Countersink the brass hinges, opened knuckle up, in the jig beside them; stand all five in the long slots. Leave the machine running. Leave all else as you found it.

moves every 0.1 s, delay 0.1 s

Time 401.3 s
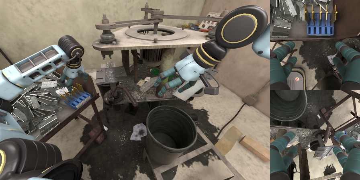C540 R528559325466589530411479460079t519452631i519547631m481547631r481453631e594526250 L417585368464591522551500586079t518548631i519453631m481452631r481548631e389555299 E529540

done
